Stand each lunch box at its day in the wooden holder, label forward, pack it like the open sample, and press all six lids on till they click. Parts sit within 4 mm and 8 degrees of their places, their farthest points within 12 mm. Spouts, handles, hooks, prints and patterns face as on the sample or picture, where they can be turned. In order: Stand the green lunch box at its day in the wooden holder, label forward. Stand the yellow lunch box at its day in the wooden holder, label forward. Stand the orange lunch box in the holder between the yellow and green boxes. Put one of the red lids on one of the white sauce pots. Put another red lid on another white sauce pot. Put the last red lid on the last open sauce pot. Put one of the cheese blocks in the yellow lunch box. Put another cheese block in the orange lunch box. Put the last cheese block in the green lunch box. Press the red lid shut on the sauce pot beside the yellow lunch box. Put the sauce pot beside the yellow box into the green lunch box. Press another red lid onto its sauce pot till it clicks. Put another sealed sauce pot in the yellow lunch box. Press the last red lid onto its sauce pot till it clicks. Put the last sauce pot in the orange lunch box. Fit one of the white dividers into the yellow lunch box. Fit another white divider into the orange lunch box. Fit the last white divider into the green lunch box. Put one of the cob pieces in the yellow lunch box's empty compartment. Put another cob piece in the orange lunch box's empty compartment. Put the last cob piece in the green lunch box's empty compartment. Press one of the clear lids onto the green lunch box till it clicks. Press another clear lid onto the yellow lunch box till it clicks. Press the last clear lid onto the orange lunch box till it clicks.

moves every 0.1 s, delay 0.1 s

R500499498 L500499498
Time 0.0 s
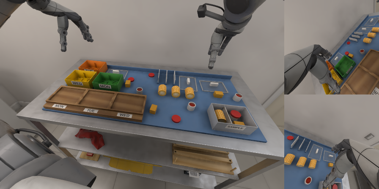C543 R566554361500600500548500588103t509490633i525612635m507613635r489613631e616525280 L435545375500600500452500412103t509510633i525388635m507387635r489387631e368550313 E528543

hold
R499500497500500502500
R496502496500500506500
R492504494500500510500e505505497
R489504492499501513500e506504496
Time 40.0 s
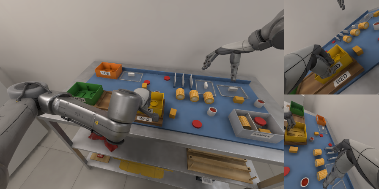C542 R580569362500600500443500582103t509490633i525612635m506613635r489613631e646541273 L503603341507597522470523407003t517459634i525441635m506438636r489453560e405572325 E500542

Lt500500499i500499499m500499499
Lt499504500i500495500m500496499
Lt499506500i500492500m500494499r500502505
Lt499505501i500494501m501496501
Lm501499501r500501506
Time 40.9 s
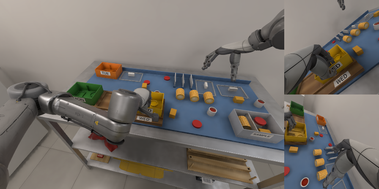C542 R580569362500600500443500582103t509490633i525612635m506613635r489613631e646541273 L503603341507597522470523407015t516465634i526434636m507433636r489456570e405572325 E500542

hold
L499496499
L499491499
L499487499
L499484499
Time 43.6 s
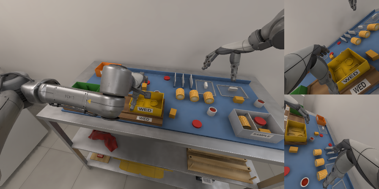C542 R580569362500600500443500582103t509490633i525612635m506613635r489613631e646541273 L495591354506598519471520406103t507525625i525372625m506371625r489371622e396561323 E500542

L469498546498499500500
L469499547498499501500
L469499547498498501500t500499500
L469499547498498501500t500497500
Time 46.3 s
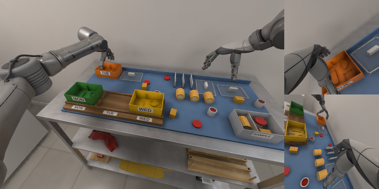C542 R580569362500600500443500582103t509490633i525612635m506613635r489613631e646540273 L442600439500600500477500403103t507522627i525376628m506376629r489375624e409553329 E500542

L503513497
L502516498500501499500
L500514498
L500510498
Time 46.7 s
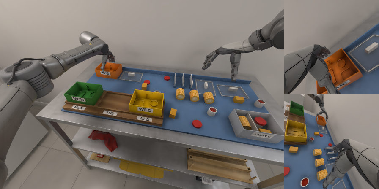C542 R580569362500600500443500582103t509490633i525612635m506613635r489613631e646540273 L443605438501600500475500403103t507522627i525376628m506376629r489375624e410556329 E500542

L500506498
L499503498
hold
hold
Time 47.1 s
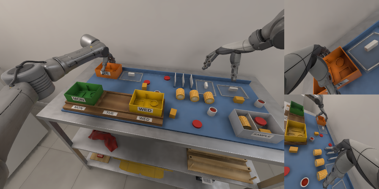C542 R580569362500600500443500582103t509490633i525612635m506613635r489613631e646540273 L443608438501600500475500403103t507522627i525376628m506376629r489375624e410558329 E500542

Lt500497501i500503502m500504502r500504503
Lt501494503i500506504m500507504r500508505
Lt501491505i500509506m500510506r500510506
Lt501490505i500510505m500511504r500511504
Lt500496502i500502501m500511503r500511502
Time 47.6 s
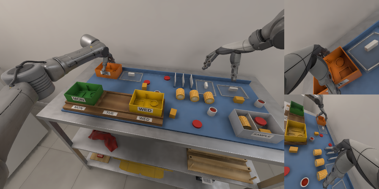C542 R580569362500600500443500582103t509490633i525612635m506613635r489613631e646540273 L443608438501600500475500403103t508515631i525382632m506385634r489384630e410558329 E500542

Lt498508497i500505502m500499500r500505500
Lt498500499i500508503m500499500r500502500
Lt499488503i500512504m500502500
Lt499482504m500504500r500501501
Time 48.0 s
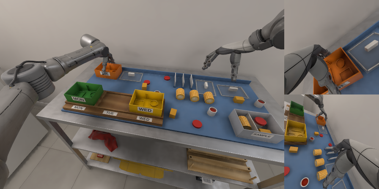C542 R580569362500600500443500582103t509490633i525612635m506613635r489613631e646540273 L443608438501600500475500403103t508518630i525386634m506388635r489391631e410558329 E500542

Lt499481504i499516503m500511501r500504501
Lt500478503i499519503m500510501r500503501
Lt500480503
L500500499t500481502i499514502r500504501
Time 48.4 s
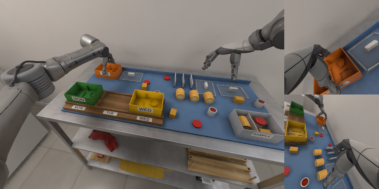C542 R580569362500600500443500582103t509490633i525612635m506613635r489613631e646540273 L443608438501600500476500403103t509513631i525389634m506391635r489390631e410558329 E500542

L500496499t500482502m500510500
L500489498t499482502
L500479495t499484502i499515503m500513501
L502468489t499485502i499516503
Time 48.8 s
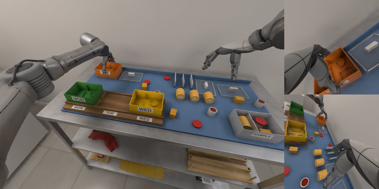C542 R580569362500600500443500582103t509490633i525612635m506613635r489613631e646540273 L443605438501600500475500403103t509510632i525388634m506389635r489389631e410557328 E500542

L505465478t499484502e481482495
L509468466501500501500t499484502i499515503
L512477456501499501500t499483502
L513485451501499500500t499484501
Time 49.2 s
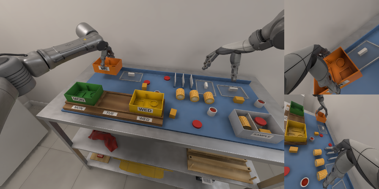C542 R580569362500600500443500582103t509490633i525612635m506613635r489613631e646540273 L446592427499600502476501403103t509511632i525389634m506389635r489389631e399550325 E500542

L514489450t499484501
L515491449500500500500t499484501
L516491449500500501500t498485501e481495487
L515490449500499501500t498485501i499516503e483494488
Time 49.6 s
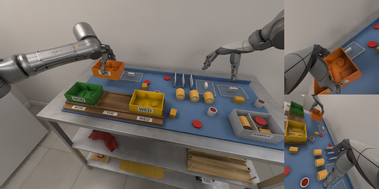C542 R580569362500600500443500582103t509490633i525612635m506613635r489613631e646540273 L453588406499600504477504403103t509510632i525388634m506389635r489388631e386549317 E500542

L515490449500499500500t498486501e485495489
L515490449500500500500t498486501e489495491
L515491449500500501500t498486501e492493493
L515493449500499501500t498485501e494495495
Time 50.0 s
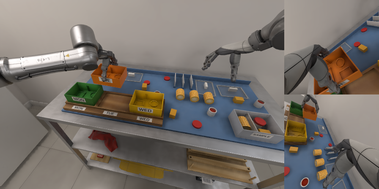C542 R580570362500600500443500582103t509490633i525612635m506613635r489613631e646541273 L459584385498600506478505403103t509510632i525388633m506388635r489388631e379547312 E500542

L514500452500499501500t498485501e496499497
L513512457t498485501e498505499
L509522467t497486501
L505526481500500500500t497486501
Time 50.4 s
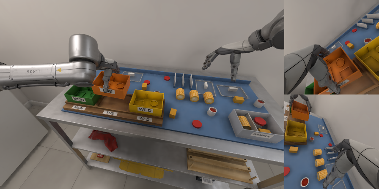C542 R580569362500600500443500582103t509490633i525612635m506613635r489613631e646541273 L465586366496600507479506402103t509510632i525388633m506388635r489388631e376546310 E500542

L502525491t497485501
L501520495499500500500t497485501
L500512497t497485501
Lt497485501
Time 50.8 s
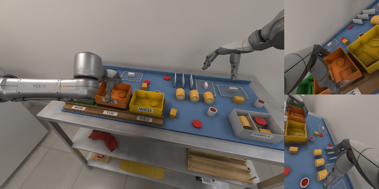C542 R580569362500600500443500582103t509490633i525612635m506613635r489613631e646541273 L466596362496600507479506402103t509510632i525388633m506388635r489388631e376553310 E500542

Lt497485501
Lt497485501
Lt497485501
Lt497486501
Lt497486501r501507502
Lt496486501
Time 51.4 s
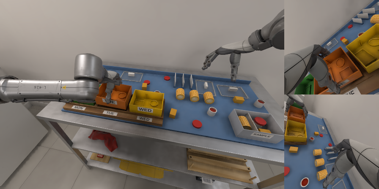C542 R580569362500600500443500582103t509490633i525612635m506613635r489613631e646541273 L466597362496600507479506402103t509510632i525388633m506388635r489388631e376554310 E500542

Lt496486501
Lt496486501r500506501
Lt496485501
L499499500t496485501
Lt496485501
Lt496485501
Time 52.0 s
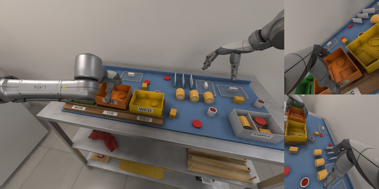C542 R580569362500600500443500582103t509490633i525612635m506613635r489613631e646541273 L466597362496600507479506402103t509511632i525388633m506388635r489388632e376554310 E500542

Lt496485501
Lt496486501
Lt496486501
L500500500501500500500t496486501
L500501500502500501500t496486501
L500504499t496486501
L500506499t496486501
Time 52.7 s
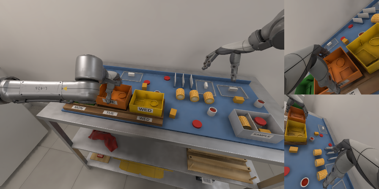C542 R580569362500600500443500582103t509490633i525612635m506613635r489613631e646541273 L466598363495600508479507402103t509511632i525388633m506388635r489388632e376555310 E500542

L499505499t496486501
L499504498t496486501
L500502497t496486500
L502501496t496486500i499515503
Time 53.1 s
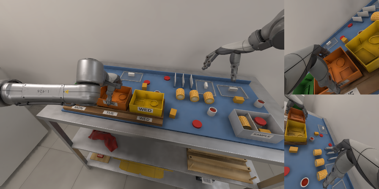C542 R580569362500600500443500582103t509490633i525612635m506613635r489613631e646541273 L466600362495600508479507402103t509511632i525388633m507388635r489388632e376556310 E500542

L501502498497500498500t495487500i499516503r500507501
L499504501495500497500t495488500m500515500
L497504502495500497500t495488501
L497504502496500498500t495487501m500514501
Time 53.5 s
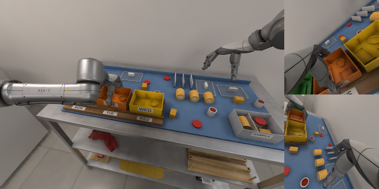C542 R580569362500600500443500582103t509490633i525612635m506613635r489613631e646541273 L467602362498600503479503402103t509510632i525389634m506390635r489389632e376557309 E500542

L498502500497500499500t495486501i500514503m500513501
Lt495485502m500512501
Lt495485502
Lt495485502i499513503
Lt495484502
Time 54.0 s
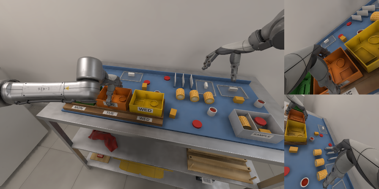C542 R580569362500600500443500582103t509490633i525612635m506613635r489613631e646541273 L466603363500600500479500402103t509512631i525389634m506390635r489390632e376557309 E500542

Lt495484502
Lt495484502
Lt495484501
Lt496488501i500509502m500509500r500504501
Lt499496501i500503501m500503501r500501500
Lt500501500i500500501m500500501r500499500
Lt500501499i500500501m500500501
Lt500501499i500501500m500500499
Lt500501499i500502500m500500499r500499500
Lt500503498i500499500m500497499r500497499
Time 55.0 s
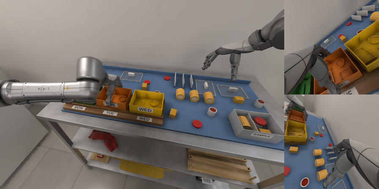C542 R580569362500600500443500582103t509490633i525612635m506613635r489613631e646541273 L466603363500600500479500402103t508513630i525385634m506388636r489388631e376557309 E500542

Lt499507497i500494498m500491495r500492496
Lt499511497i500488494m500488493r500489493
Lt498512496i500486490m500488492r500489493
Li500492494m500493496r500492495
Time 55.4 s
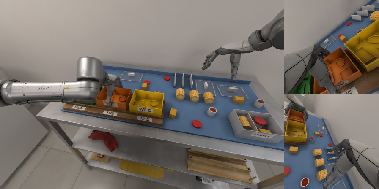C542 R580569362500600500443500582103t509490633i525612635m506613635r489613631e646541273 L466603363499600500479500402103t507521627i525379631m506380631r489380627e376557309 E500542

Lt500503499i500499498m500497498
Lt500499501
Lt500498501
Lt500499499
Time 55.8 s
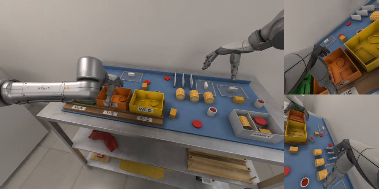C542 R580569362500600500443500582103t509490633i525612635m506613635r489613631e646541273 L466603363499600500479500402103t507526626i525373625m507373626r489373623e376557309 E500542

Lt500500499
hold
L499498499
L499492499
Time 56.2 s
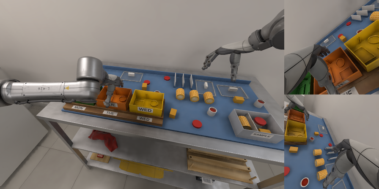C542 R580569362500600500443500582103t509490633i525612635m506613635r489613631e646541273 L466603363499600500479500402103t507525626i525373625m507373626r489372622e376557309 E500542

L499484499
L500478499
L500477499e501483502
L499485499
